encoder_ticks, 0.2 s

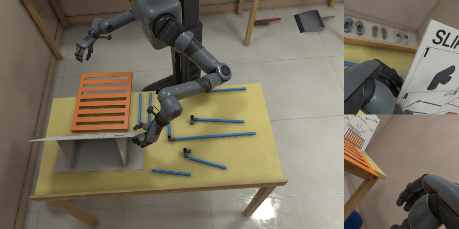R joints -28 22 -14 135 29 -30 -15, 465 -173 785, 52 26 -82, 74 35 58, 35, tips 16 21 123, 26 72 124, 6 72 124, -13 40 67. L joints -37 41 45 132 69 -68 89, 399 504 923, 61 -62 -50, -39 -78 49, 35, tips 16 -21 124, 26 -72 125, 6 -72 125, -13 -40 67. Torso joints 566. Base. Camera 453 1108 2051, -18 -47 -86, -89 46 -6
1726,2299,1887,3582,2383,1703,1875,35,16,21,123,26,72,124,6,72,124,-13,40,67,1631,2511,2565,3547,2832,1273,3057,35,16,-21,124,26,-72,125,6,-72,125,-13,-40,67,566,0,0,2048

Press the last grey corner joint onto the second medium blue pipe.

1726,2299,1887,3582,2383,1703,1875,35,16,21,123,26,72,124,6,73,124,-13,40,67,1622,2512,2610,3537,2873,1252,3032,35,16,-21,124,25,-72,125,6,-72,124,-13,-40,66,566,0,0,2048
